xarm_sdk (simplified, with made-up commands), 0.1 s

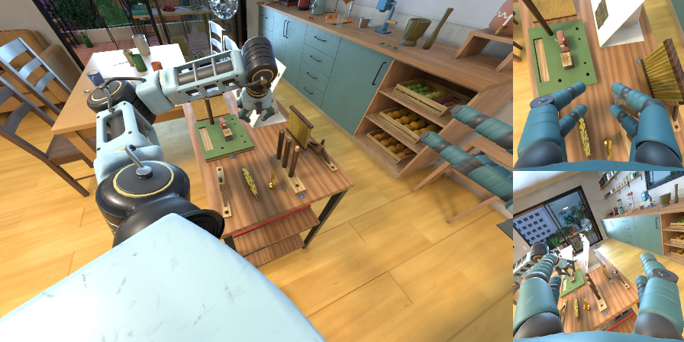R 439 5 386, 58 81 -7, 73 -56 -38, 112, tips 19 -66 131, 19 66 131, -19 66 131, -19 -66 131. L 438 457 214, 30 42 -86, 84 -54 3, 34, tips 18 25 131, 19 -25 131, -19 -25 131, -19 25 131. Base. Head 49 50. Camera 103 60 541, 42 49 -77, 76 -65 0
right.set_servo_cartesian([439.4, 5.2, 386.4, -100.7, -67.1, -25.7])
right.set_gripper_position(850)
right.move_thumb(18.6, -65.8, 131.2)
right.move_index(18.6, 65.7, 131.2)
right.move_middle(-18.6, 65.7, 131.2)
right.move_ring(-18.6, -65.7, 131.2)
left.set_servo_cartesian([437.8, 456.8, 214.4, 178.0, -30.8, 58.6])
left.set_gripper_position(260)
left.move_thumb(18.4, 25.3, 130.7)
left.move_index(18.6, -25.0, 130.9)
left.move_middle(-18.6, -25.1, 131.0)
left.move_ring(-18.6, 25.0, 131.1)
base.move(0.0, 0.0, 0.0)
head.move(49.3, 50.1)

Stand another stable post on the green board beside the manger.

right.set_servo_cartesian([439.6, 5.1, 386.3, -100.6, -67.2, -25.9])
left.set_servo_cartesian([442.9, 388.9, 218.0, 178.2, -32.2, 47.0])
left.set_gripper_position(257)
left.move_thumb(18.4, 25.4, 130.7)
left.move_index(18.6, -25.1, 130.8)
left.move_middle(-18.6, -25.2, 130.9)
left.move_ring(-18.6, 25.2, 131.0)
